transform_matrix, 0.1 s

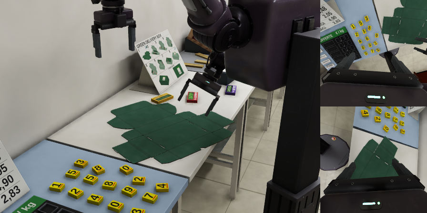R 333 47 187, 8 56 -82, 72 54 44, 110. L 335 388 470, 0 0 -100, 0 -100 0, 110. Base. Camera -627 982 783, 71 -57 -41, -62 -78 0
right matrix: -0.689 0.720 0.084 0.333 0.629 0.537 0.562 0.047 0.359 0.440 -0.823 0.187; gripper: 0.110
left matrix: 1.000 0.000 -0.002 0.335 0.000 -1.000 -0.003 0.388 -0.002 0.003 -1.000 0.470; gripper: 0.110
base: 0.000 0.000 0.000

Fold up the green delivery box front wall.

right matrix: -0.489 0.864 0.118 0.327 0.778 0.372 0.505 0.021 0.393 0.339 -0.855 0.167
left matrix: 1.000 0.000 -0.001 0.335 0.000 -1.000 -0.001 0.388 -0.001 0.001 -1.000 0.470
